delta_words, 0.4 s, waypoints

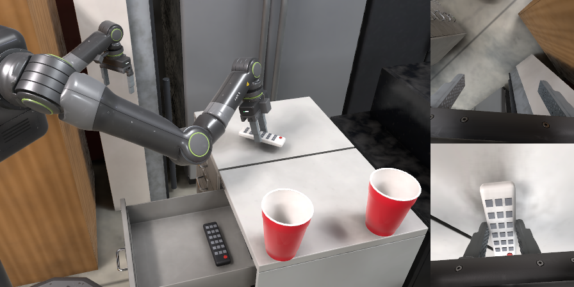R 140 706 1012, 25 96 -13, 45 0 90, 39. L -358 732 1360, 0 100 0, -86 0 50, 110. Camera 1684, 0 59 81, 100 0 0

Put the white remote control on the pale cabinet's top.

R right 4 up 8 away 9 tipaway 0 close 9 L right 0 tipaway 0
